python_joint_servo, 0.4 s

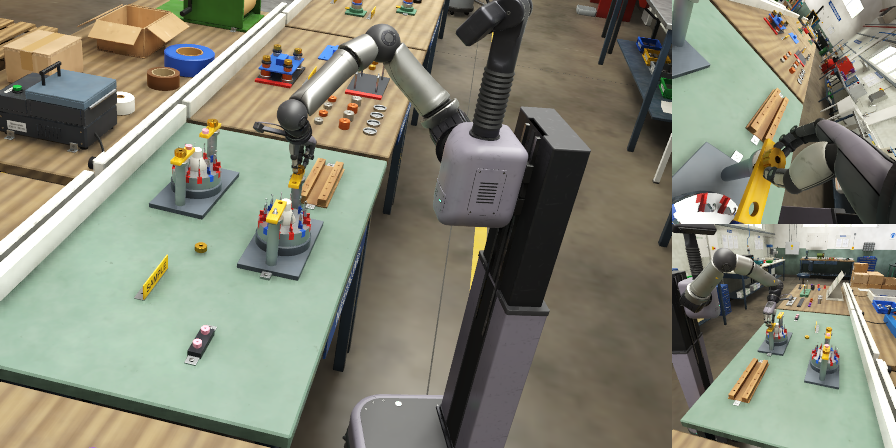R joints 139 20 33 99 -55 -94 161, 441 -179 172, -1 0 -100, -47 -89 0, 22, tips 12 22 104, 20 57 105, 6 57 105, -8 36 47. Torso joints 775. Base. Camera 602 1470 1000, -14 -85 -51, -99 10 11
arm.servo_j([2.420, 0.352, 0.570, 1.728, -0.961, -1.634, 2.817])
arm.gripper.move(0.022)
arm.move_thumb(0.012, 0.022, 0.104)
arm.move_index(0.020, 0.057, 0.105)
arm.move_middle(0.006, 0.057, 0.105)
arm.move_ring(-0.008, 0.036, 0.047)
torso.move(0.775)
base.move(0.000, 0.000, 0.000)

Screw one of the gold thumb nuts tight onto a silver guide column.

arm.servo_j([2.506, 0.345, 0.539, 1.864, -1.085, -1.507, 2.625])
arm.gripper.move(0.030)
arm.move_thumb(0.012, 0.017, 0.104)
arm.move_index(0.020, 0.061, 0.105)
arm.move_middle(0.006, 0.062, 0.105)
